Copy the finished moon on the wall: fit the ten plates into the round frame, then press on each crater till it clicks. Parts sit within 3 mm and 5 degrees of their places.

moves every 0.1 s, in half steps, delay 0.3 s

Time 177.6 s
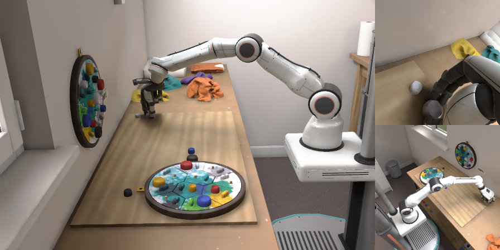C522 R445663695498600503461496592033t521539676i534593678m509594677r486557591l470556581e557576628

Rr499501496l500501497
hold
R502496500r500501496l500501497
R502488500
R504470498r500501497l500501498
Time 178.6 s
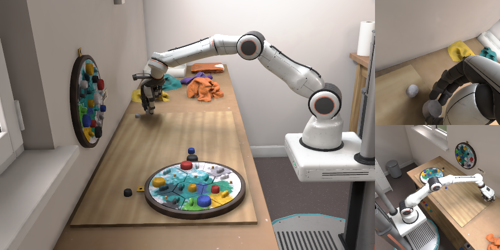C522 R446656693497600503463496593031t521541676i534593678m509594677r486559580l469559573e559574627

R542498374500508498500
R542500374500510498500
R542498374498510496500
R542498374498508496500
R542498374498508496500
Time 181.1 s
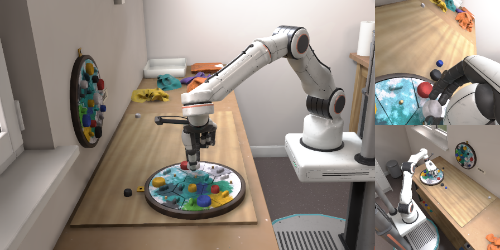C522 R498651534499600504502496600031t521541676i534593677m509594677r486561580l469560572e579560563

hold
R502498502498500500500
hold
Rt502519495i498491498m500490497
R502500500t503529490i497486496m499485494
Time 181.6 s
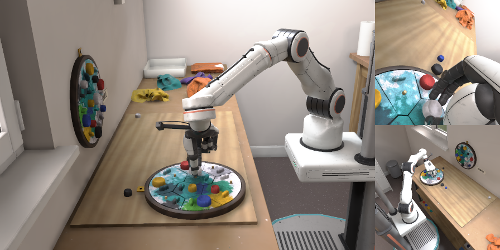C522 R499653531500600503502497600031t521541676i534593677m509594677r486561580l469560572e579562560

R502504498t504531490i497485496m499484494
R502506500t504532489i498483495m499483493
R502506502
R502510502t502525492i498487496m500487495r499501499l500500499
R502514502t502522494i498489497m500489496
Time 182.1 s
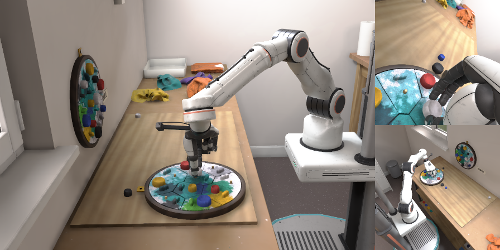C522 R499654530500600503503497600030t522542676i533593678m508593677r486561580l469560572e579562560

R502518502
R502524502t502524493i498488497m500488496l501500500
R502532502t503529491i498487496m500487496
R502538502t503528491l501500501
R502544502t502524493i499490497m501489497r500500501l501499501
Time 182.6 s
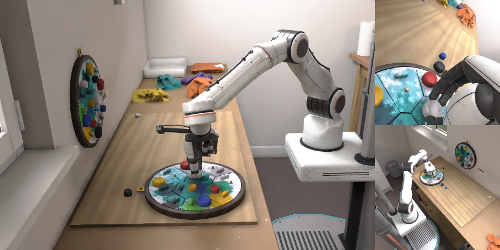C522 R499656531499600503503497600030t521541676i534592678m508593676r485561579l468560572e578563560

R502548502t502523494m501490498r500499502l501499502
Ri498490498r500499502l501499502
R502542500
R504514500t501524493m500486497r500500501
R504490506t501512496i500495499m499492498
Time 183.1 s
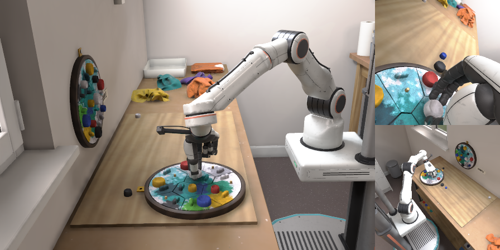C522 R498657531498600503503497600031t522541676i534592677m509594676r486560581l469559573e578563559

R504486502t500508498i500496500m499492498
R502488502t500508498i500496499m500491497
Rt499507498i499496499m500491497r500501498l500500499
Rt498501500i500499500m500494498r500501497l500501498
Rt497499501i500500501m500495499
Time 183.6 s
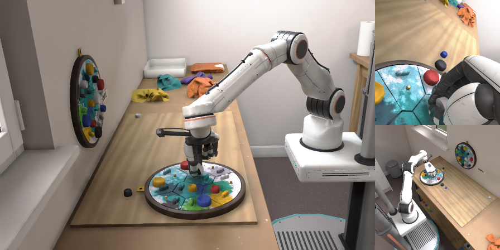C522 R499658530500600503502497600000t524562671i532579675m508584676r486560582l469558574e578564559

hold
R500498504t498503500
Rt499505499i500499500m500495499
R502498504t499506498
Rt499506498i500498500m500494498
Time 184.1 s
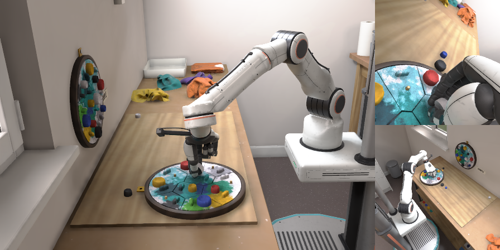C522 R499658530500600503503497600001t523558673i532579676m509583676r486561579l468559572e578563559

hold
Rm500493498
R502496502
R502492502t499506498i500498499
R500480504t499507498i500498500m499493497
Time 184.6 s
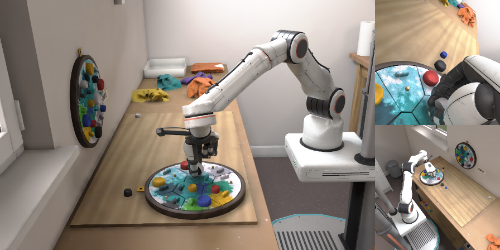C522 R499658531500600503503497600000t523560673i532577676m509583677r486561579l468559572e578563560

R497468508
R484464525504496498500
R464468555509488493500t499507498i500498499m500492497
R448480578513484491500t499510497i499496499m500491496
R437492591515482491500t500514495i499495498m500489495
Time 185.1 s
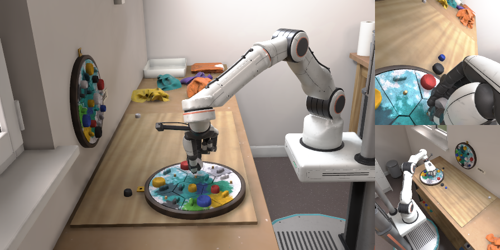C522 R498653532500600503502497600000t523560674i533577676m508582678r486561579l468559572e579562561

R435498595517480493500t500517493i499494497m499488494
R433500598517480493500t502518492i498490496m499491496
R436502599517480493500t502521491i498488496m499491496
R435506597518480495500t499494504i501501502m501502504r500496514l502496513
R443518587518480499500i501500502m501502504
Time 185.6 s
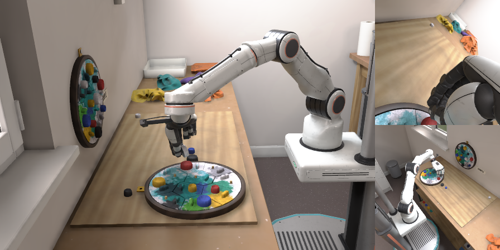C522 R483649555507598517485485598000t522564673i533577676m508575674r486561579l468559572e573564566

R468520551t499497502i500498501m501499502l501498509
R493510515504496502500t500501499i500498499m500499499
R502498500t501516494i498492497m499492496r500501498l500501498
Rt503528488i497487494m498487493r500500496l501500496
R502498502500500500500t501517494i498497499m499494496r500500496l501500497
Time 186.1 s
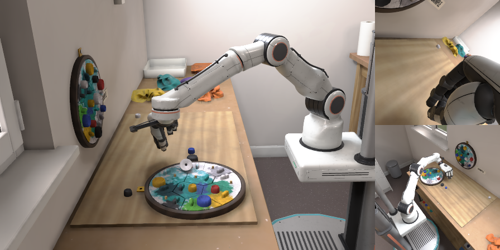C522 R469653575509595529471474592000t522559676i534576678m509575678r486557593l470555585e566567571

Rt498486501i499507501m499487492l501500498
Ri499507501
Rt498484501i498507500m499487492
Rt496481501i498507500m500488491
Rt496480501i498507500m500488491
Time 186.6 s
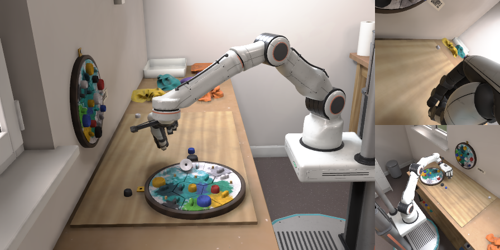C522 R469652575508595530470474592000t521556675i532578678m508568674r486557589l470556581e566567571

Rt497486500i499507500m500489491
Ri499507500m500489490
Ri500507500m500492491
Ri500508500m501495493
Rt500501499i501509500m500497494
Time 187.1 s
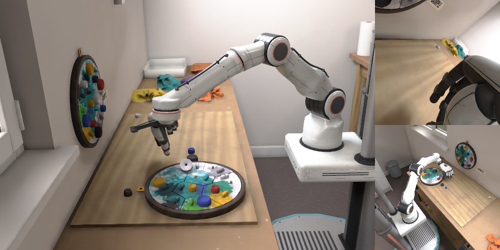C522 R469652575508595530470474592018t517530677i530590678m507548659r486557589l470556581e566567571

Rt500501500m500498495
Ri500503500m500498495
Rt499500500m500499497
R502494502t500501500m500499497
R504488500498496502500t500501500
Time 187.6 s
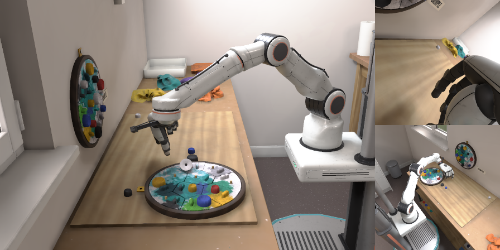C522 R469652575508595530470474592021t517529676i530602678m507541648r486557589l470556581e566567571

R511478493491486507500m500499497
R521472484483474513500
R528472480475464518500m500499498
R530480478471458518500m500499498
R532488477467456517500
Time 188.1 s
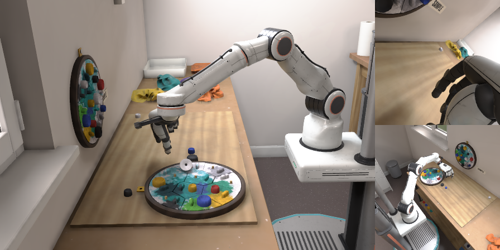C522 R470650574503596526465477591020t516529676i530602678m507540644r486557589l470556581e570563572

R530496476463456515500m500499498
R530498476461454511500
R530498476460454507500m500499498
R528498478462456505500
R521498482468464503500
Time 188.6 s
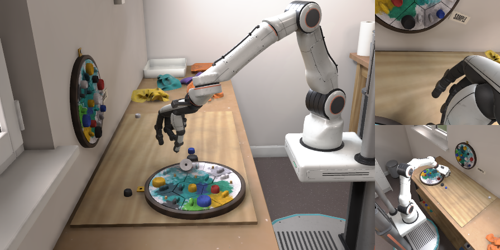C522 R477647565484599495433493574020t516529676i530602678m507540642r486557589l470556581e594543586

R515498487476472502500m500499498
R511498491480478500500
R509498493484482499500
R506498494486484499500m500499498
R508500493486484497500
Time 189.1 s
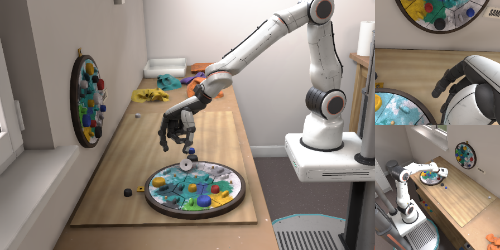C522 R483647557488592463412508547020t516529676i530602678m507540641r486557589l470556581e608538596

R508500493486484497500
R508500493486484497500m500499498
R509500491486482497500
R509502489484480495500
R509502485479476494500m500500498
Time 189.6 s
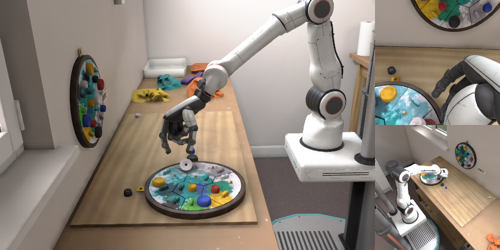C522 R485647554496587450406514532020t516529676i530602678m507539641r486557589l470556581e608538598

R509502483477472492500
R511504481475470490500m500499498
R510508479475468488500m500499497
R507508483481476491500
R504506494
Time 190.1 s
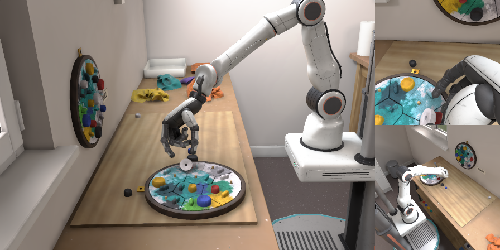C522 R488647549513577438403523508020t516529676i530602678m507540639r486557589l470556581e602539599

R504502500496498498500m500499497
hold
hold
Rm500500498
Rt507499500m501503500
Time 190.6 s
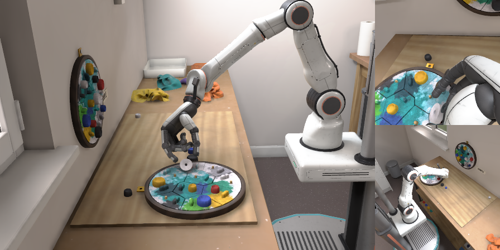C522 R490649546526570433404528492020t516529676i530602678m507539636r486557589l470556581e593543600

Rm500498496
Rt506499500m500497495
Rt505499500
Rt505500500m500499496
Rt505500500
Rt504500500m500500497
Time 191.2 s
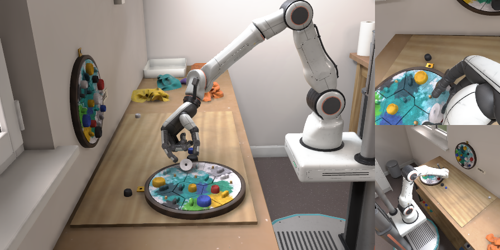C522 R490649546526569433404528492020t524528676i530602678m508538631r486557589l470556581e592543600

Rt504500501
Rt503500501m500500498
Rt502500500m500500498
Rm500500498
Rm500500498
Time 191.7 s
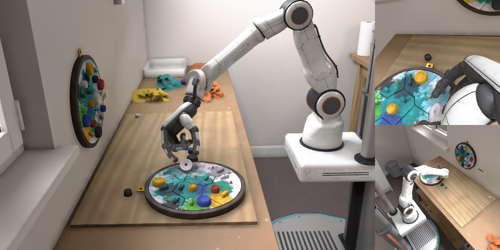C522 R490649546526569433404528492021t531528677i530602678m508537626r486557589l470556581e592543600

Rm500500498
hold
R502496502501494508500m500500498
R500496504503484518500
R500500504504480524500m500501498
R500508504504480526500
R502518504504484520500m500501498
R502526504501490512500
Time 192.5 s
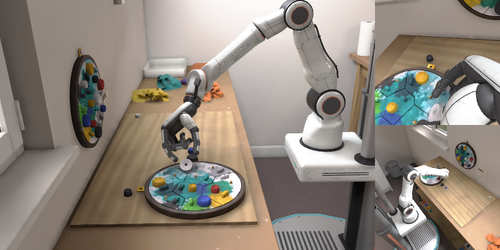C522 R490649547525572435403522487021t532528677i530602678m508537622r486557589l470556581e592543600

R502530502m500500498
R502526500m500500498
R502518500
R502512500m500501498
R502504502
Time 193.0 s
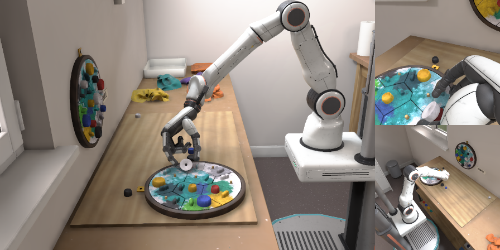C522 R490655548522577440403508476021t532528677i530602678m508539619r486557589l470556581e589544601

Rm500501498
Rm500501498
hold
R502498500t500503500i500497500m500501498
Rt498506501i501497501
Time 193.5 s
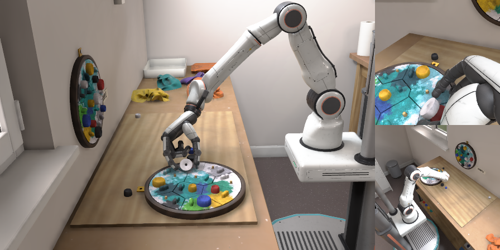C522 R490658548522577440403509476022t532528677i530602678m508540615r486557589l470556581e587545600

Rt498506501m500501498
Rt499507500i501497500m500501498
Rt500508500i500497500
Rt501509499i500497500m500501498
Rt502510499i500497500
Rt502511498i500497500m500501498
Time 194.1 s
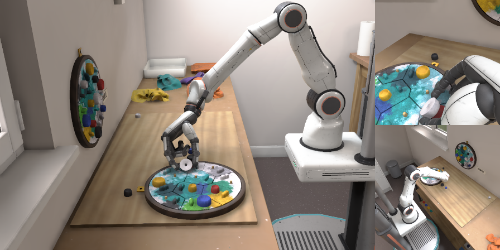C522 R490658548522577440403509476014t531534678i531598679m508541612r486557589l470556581e587545600

Rt502511498i500497500m500501498
Rt502511498
Rt502511498m500501498
Rt502511498
Rt502511498m500501498
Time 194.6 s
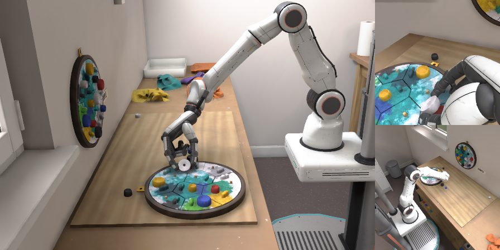C522 R490658548522577440403509476009t533541677i531600680m508543608r486557589l470556581e588545600

hold
R502494500
R502490500
R500476502502500502500
R498458506506500502500
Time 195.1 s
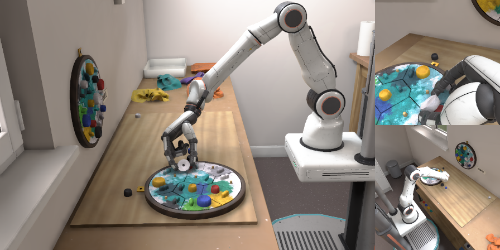C522 R490658548522577440403509476008t536544678i531602680m508544606r486557589l470556581e588545600

R494450521520498504500
R487452537537498509500
R482460548547500510500
R480474550549500510500
R478486548551500510500
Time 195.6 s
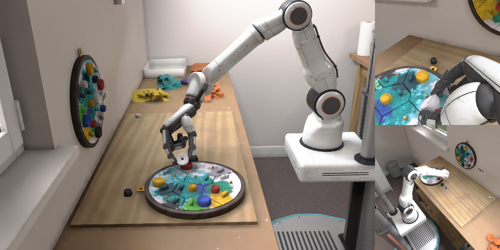C522 R489651550521581445403509476007t536545677i531603680m508544606r486557589l470556581e593542600

R479494544549500510500
R479496542547500508500
R481498542545500509500
R481498542545500509500
R483500541547500508500
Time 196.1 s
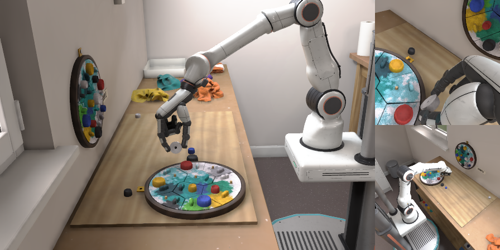C522 R483646564512598485402509481007t536545677i531603680m508544606r486557589l470556581e600540598

R479500542549500508500
R479502544549498506500
R478506548553498506500
R476510554557500508500
R474514556561500507500
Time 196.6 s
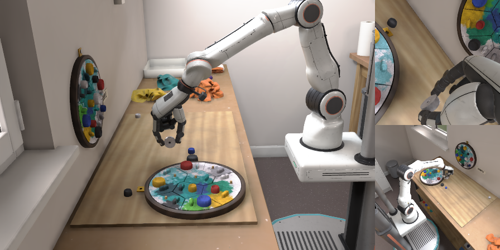C522 R477645577505597525402509485007t536545677i531603680m508544606r486557589l470556581e598541594

R474534558563500507500
R472556558561500505500
R481560540544498505500
R493550519522498502500
R502532506
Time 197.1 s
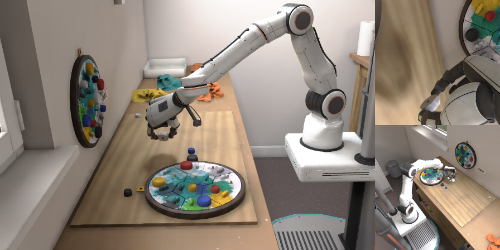C522 R470648594501572569401510491007t536545677i531603680m508544606r486557589l470556581e587547587

R504518504
R502510502502500500500
R502508502
R502508498
R502506494
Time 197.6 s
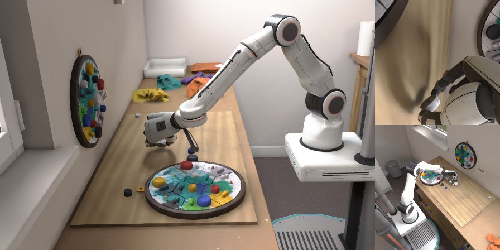C522 R467659600500557582401510493007t536545677i531603680m508544606r486557589l470556581e577553583

hold
R502502500
hold
hold
Rt501494500i500505500m500501498
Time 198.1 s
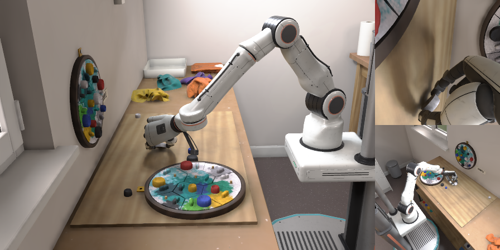C522 R467661599500557582401510493007t536545677i531603680m508544606r486557589l470556581e576555581

Rt504494499
Rt506493499i500505500
Rt501493500i500504500m500501498
Rt496492500i499503499
Rt494493500i499503499
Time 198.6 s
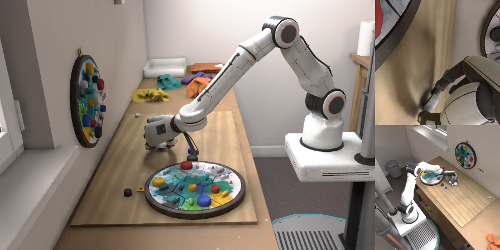C522 R467661599500557582401510493014t537541677i531607680m508545604r486557589l470556581e576555581

Rt495494500i499503499m500501498
Rt497497500
Ri500502499
Rm500501499
Ri500500499
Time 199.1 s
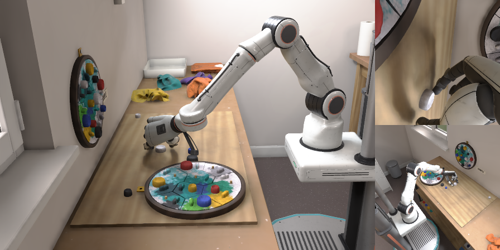C522 R467661599500557582401510493028t535530677i530612679m508547602r486557589l470556581e576555581

Rm500501499
R500496502t488501500i503498500m499504527r500500505l500500504
R498486502i503493500m501550577
R496476502t492500499i503500500m501555570
R498476502t498500500i501492500m502546536l500500501
R500484500496502500500
R498486502476510504500
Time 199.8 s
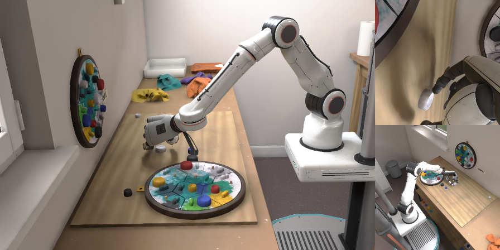C522 R466660599500557582401510493032t523530677i533610678m507556642r486557593l470556584e576555582

R496488506454520506500
R497488510437528509500
R499488510429532514500
R499488510429532520500
R501492512432532523500
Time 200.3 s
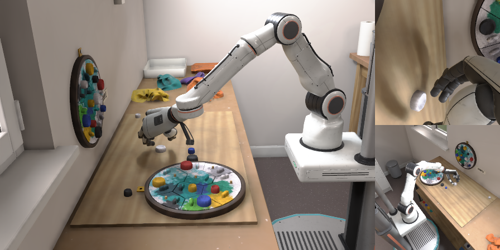C522 R466656599504570572400508499051t521530677i534603678m509602678r486557594l470556585e579552585

R503496512440528523500
R503496510451524520500
R504500506471516512500
R504500502485508507500
R502500500
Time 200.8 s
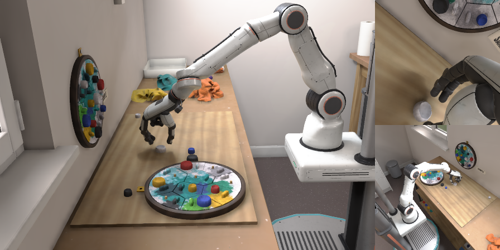C522 R465656598502599516403498525051t521530677i534602678m509602678r486557594l470556585e587545596

hold
hold
hold
R504510500t500505500i500495500m500496500
R504522498
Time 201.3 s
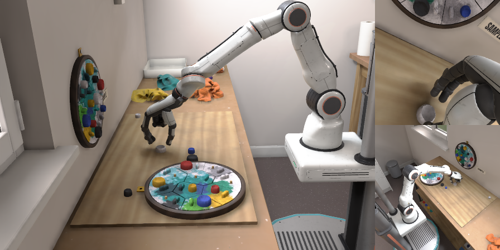C522 R465657598496600501406496533051t521530677i534602678m509602678r486557594l470556585e590544599

R502528498t500505500i500495500m500496500
R502524500t500505500i500495500m500496500
R502516502t500505500i500495500m500496500
R502506502t500505500i500495500m500496500
Rt500500499i499500500m500496500
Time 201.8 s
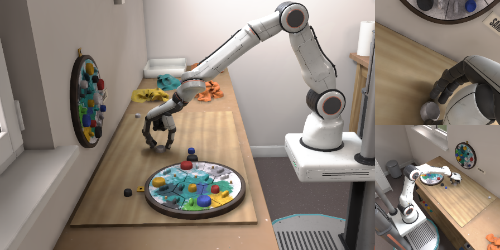C522 R465662597497600501406496533041t521535677i534597678m509598678r486557594l470556585e588545598

Ri500501500m500499500
Rt500508498i500496499m500498499r500500499l500500499
Rt501515497i499492498m500496498r500500496l501500496
Rm500495498
Rt501515497i499493498m500495498r500500496l501501496
Rt501516497i499492498m500494498r500500496l501501496
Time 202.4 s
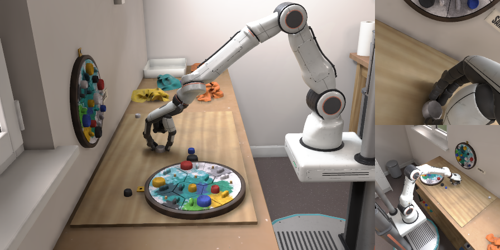C522 R465663597496600501406496533034t521538676i534593678m509594678r486557593l470556584e587545598

Rt501517496i499491498m500493498r500500496
Rr500501496l500501497
R502496502r500501496l500501497
R502488500t502517496r500501496l500501497
R502470498r499501497l500501497
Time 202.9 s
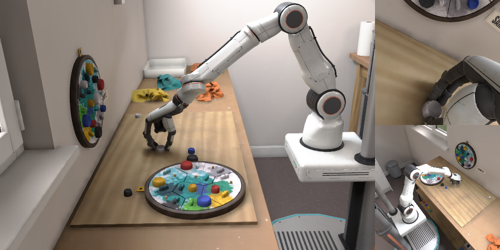C522 R465663597496600501406496533032t521540676i534593678m509593677r486557586l470557578e587545598

R507450489500496502500
R523438460500484500500r499502498l500501498
R540440427500472500500
R552460402500464500500
R560486391500460498500r500502499
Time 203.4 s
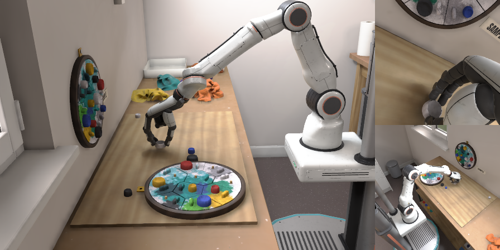C522 R466656595496600501405496531031t521540676i534593678m509593677r486558581l469559573e590544598

R563500385498458498500
R565500385498456498500
R563500387498456498500
R563500385498458498500
R561502387496458498500
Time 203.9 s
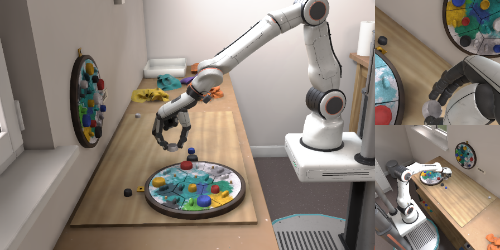C522 R481649568495600501400495496031t521540676i534593678m509593677r486561579l469559572e604539596

R560506391496460498500
R547510414496468498500
R533514441496478498500
R518514469496488498500
R509510489
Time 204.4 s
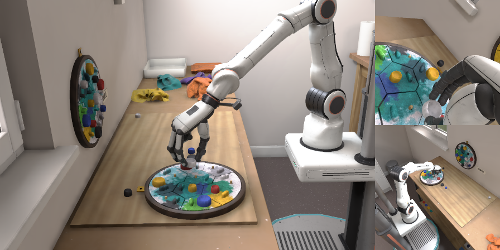C522 R496650538495600500409496459031t521540676i534593678m509593677r486561579l469559572e610538594

R504504500
hold
hold
R500502502
R500506502
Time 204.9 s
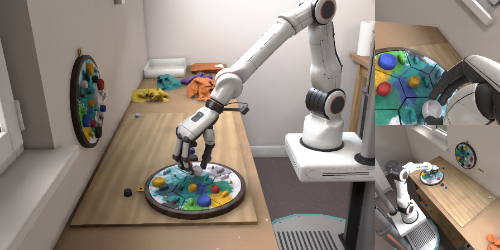C522 R500653532496600498412496452031t521540676i534593678m509593677r486561579l469559572e609538593

R502508502
R502508502
R502508502
R500508502
R500508502
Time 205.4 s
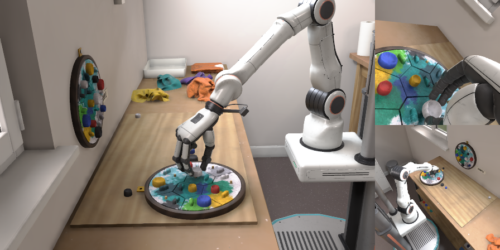C522 R500654532496600498412496452031t521540676i534593678m509593677r486561579l469559572e608538592

R502506502
R502502502
hold
hold
R502500502t503520495i498488497m499491497
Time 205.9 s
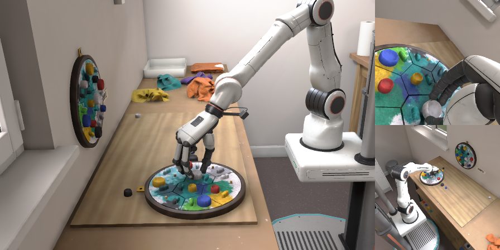C522 R500657532496600498412496452031t521540676i534593678m509593677r486561579l469559572e607539592

R502504502t503522494i498487496m499490496
R502510502t503524493i498486496m499488496
R502516502t503526493i498485496
R502522502t504529491i498483495m500487495
R502528502t504533489i497482494m500486494
Rt503535488m500485495
